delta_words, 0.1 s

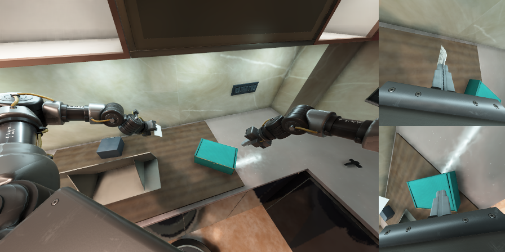R 294 524 439, -31 89 34, 85 42 -33, 0. L -206 516 546, 25 73 64, 94 -33 2, 0. Base. Head 22 42. Camera 706, 0 67 74, 100 0 0

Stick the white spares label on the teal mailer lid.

R right 0 open 1 L right 70 down 1 away 7 tipaway 11 cw 16 tipleft 10 open 1 B500500500
